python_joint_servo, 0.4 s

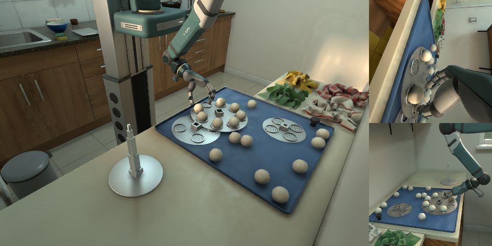R joints 11 79 142 -104 -60, 381 -83 62, 46 -62 -64, 84 54 8, 55, tips 15 12 125, 21 82 125, 4 82 125. Torso joints 827. Base. Camera 701 -770 494, -40 70 -59, 85 52 3
arm.servo_j([0.189, 1.375, 2.479, -1.809, -1.041])
arm.gripper.move(0.055)
arm.move_thumb(0.015, 0.012, 0.125)
arm.move_index(0.021, 0.082, 0.125)
arm.move_middle(0.004, 0.082, 0.125)
torso.move(0.827)
base.move(0.000, 0.000, 0.000)

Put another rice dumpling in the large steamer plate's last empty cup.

arm.servo_j([0.079, 1.113, 2.433, -1.379, -0.908])
arm.gripper.move(0.049)
arm.move_thumb(0.015, 0.017, 0.125)
arm.move_index(0.021, 0.079, 0.125)
arm.move_middle(0.004, 0.081, 0.125)
